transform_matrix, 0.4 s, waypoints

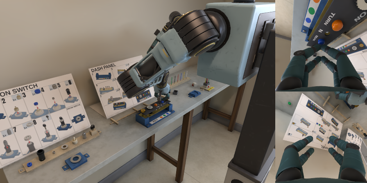R 543 -129 1161, 45 31 -84, -57 82 0, 40, tips 19 -28 131, 19 28 131, -19 28 131, -19 -28 131. L 435 -117 923, 28 -50 -82, 87 50 -1, 0, tips 18 5 131, 19 -7 131, -19 -6 131, -19 6 131. Base. Camera -204 710 1454, 65 -63 -44, -69 -72 1
right matrix: -0.688 -0.573 0.445 0.543 -0.480 0.820 0.312 -0.129 -0.544 0.001 -0.839 1.161; gripper: 0.040; thumb: 0.019 -0.028 0.131; index: 0.019 0.028 0.131; middle: -0.019 0.028 0.131; ring: -0.019 -0.028 0.131
left matrix: -0.409 0.868 0.282 0.435 0.707 0.497 -0.503 -0.117 -0.577 -0.006 -0.817 0.923; gripper: 0.000; thumb: 0.018 0.005 0.131; index: 0.019 -0.007 0.131; middle: -0.019 -0.006 0.131; ring: -0.019 0.006 0.131
base: 0.000 0.000 0.000

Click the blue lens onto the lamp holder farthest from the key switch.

right matrix: -0.688 -0.573 0.445 0.543 -0.481 0.820 0.311 -0.129 -0.543 0.000 -0.840 1.161; gripper: 0.041; thumb: 0.019 -0.029 0.131; index: 0.019 0.029 0.131; middle: -0.019 0.028 0.130
left matrix: -0.409 0.868 0.282 0.434 0.707 0.496 -0.503 -0.117 -0.577 -0.006 -0.817 0.911; thumb: 0.019 -0.001 0.128; index: 0.019 0.003 0.126; middle: -0.019 0.004 0.126; ring: -0.019 -0.005 0.126
